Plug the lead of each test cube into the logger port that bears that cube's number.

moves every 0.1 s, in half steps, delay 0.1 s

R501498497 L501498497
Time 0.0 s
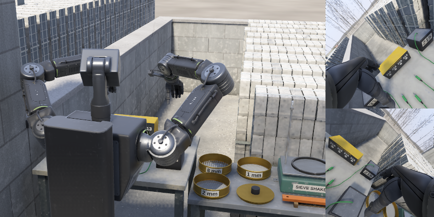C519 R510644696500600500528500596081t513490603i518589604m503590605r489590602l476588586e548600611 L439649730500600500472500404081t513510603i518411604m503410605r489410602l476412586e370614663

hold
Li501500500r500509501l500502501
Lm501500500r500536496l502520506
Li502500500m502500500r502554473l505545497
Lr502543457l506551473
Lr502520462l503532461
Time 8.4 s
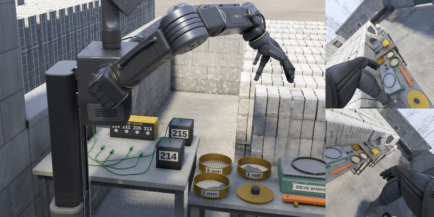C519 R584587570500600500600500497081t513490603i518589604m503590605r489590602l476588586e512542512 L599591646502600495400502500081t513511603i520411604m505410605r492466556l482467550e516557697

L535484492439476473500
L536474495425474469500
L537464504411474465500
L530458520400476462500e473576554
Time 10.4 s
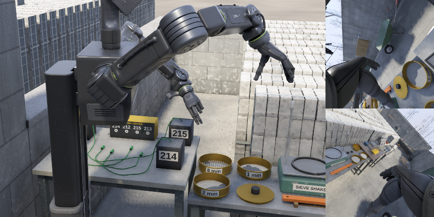C519 R584587570500600500600500497081t513490603i518589604m503590605r489590602l476588586e512542512 L538662682552585493499509600081t513511603i520411604m505410605r492466556l482467550e461578727

L294526587563638531500e525408475
L318504589550632536500e537418472
L344486586539622540500e544430473
L372474579528608542500e549442472
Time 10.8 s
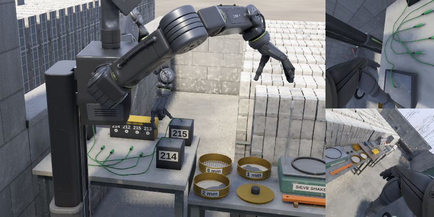C519 R584587570500600500600500497081t513490603i518589604m503590605r489590602l476588586e512542512 L497671698535594497577474558081t513511603i520411604m505410605r492466556l482467550e463562722

L398468572523594540500e548454475
L423466560516578537500e544464477
L444470548512562530500e538474481
L463476532508544523500
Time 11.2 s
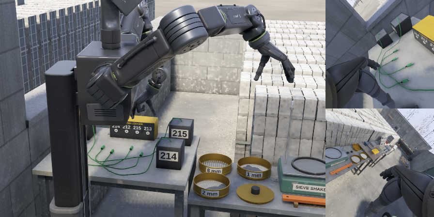C519 R584587570500600500600500497081t513490603i518589604m503590605r489590602l476588586e512542512 L477667711511599498599489502081t513511603i520411604m505410605r492466556l482467550e470553718

L478486517503528514500
L488492507
hold
hold
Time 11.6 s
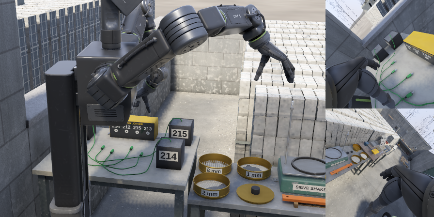C519 R584587570500600500600500497081t513490603i518589604m503590605r489590602l476588586e512543512 L473664715500600500598500482081t513511603i520411604m505410605r492466556l482467550e474550716

hold
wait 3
L497498495
hold
hold
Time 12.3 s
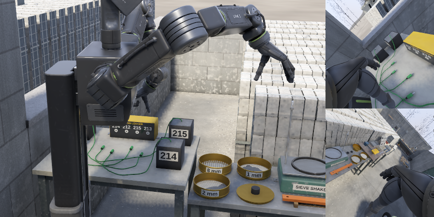C519 R584587570500600500600500497081t513490603i518589604m503590605r489590602l476588586e512543512 L472664715500600500598500481081t513511603i520411604m505410605r492466556l482467550e474550716

hold
L491522508t500499500i500503501m500501500
L480548518t500494501i500509501m500507500
L470582528t500489501i500514501m500512500
L463604537502502499500t500485501i500512500m500512500
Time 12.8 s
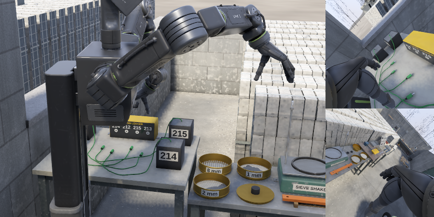C519 R584587570500600500600500497081t513490603i518589604m503590605r489590602l476588586e512543512 L471667716500600500598500481081t513508604i520415605m505413605r492466556l482467550e474553718

L458618540t500487500i500510500m500512500
L458624540t500488500i500511500m500512500
L465628531500502500500t500487500i500511500m500512500
L472624523t500487500i500511500m500512500
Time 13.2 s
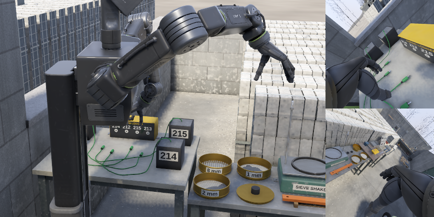C519 R584587570500600500600500497081t513490603i518589604m503590605r489590602l476588586e512543512 L465686723500600500598500481050t513492604i520431606m505429605r492466556l482467550e473571724

L482606513t500490500i500506500
L488580507t500497500i500505500m500505500
L494548501t500501500i500502500m500501500
Lt500493498i500506499m500505499r500500499l500500499
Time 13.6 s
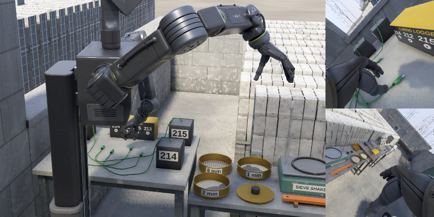C519 R584587570500600500600500497081t513490603i518589604m503590605r489590602l476588586e512543512 L462703726500600499598500480027t513480605i520440606m505440605r492466556l482467550e469589727

L497506499t500498500i500501500m500502500r500500499l500501500
L497500499502500499500t500494499i500503499m500503499
Lt500502500i500498500m500499500r500500501
Lt500502500
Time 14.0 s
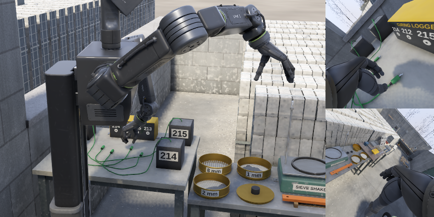C519 R584587570500600500600500497081t513490603i518589604m503590605r489590602l476588586e512543512 L462708727500600499598500480021t513477604i520444605m505443605r492466555l482467550e469593727

hold
hold
L500514509
L502528520
L502538524
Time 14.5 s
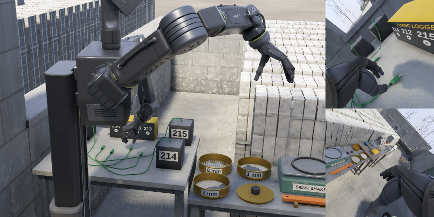C519 R584587570500600500600500497081t513490603i518589604m503590605r489590602l476588586e512543512 L462708727500600500598500480023t513479604i520443605m505442605r492466556l482468550e468593727

L501538518t500498500i500502500m500502500
L500536509t500496500i500504500m500504500
L499532503i500504500
L497522499t500497500i500504500m500504500
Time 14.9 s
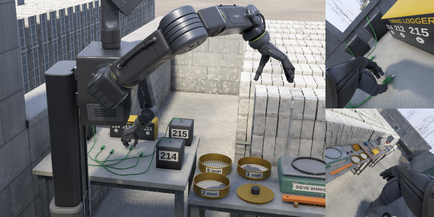C519 R584587570500600500600500497081t513490603i518589604m503590605r489590602l476588586e512543512 L462714731500600500598500480021t513478604i520444605m505443605r492466556l482468550e467600727

Lt500497500i500504500m500504500
Li500504500m500504500
L499500498t500497500i500505500m500504500
Lt500502500i500505500m500504500
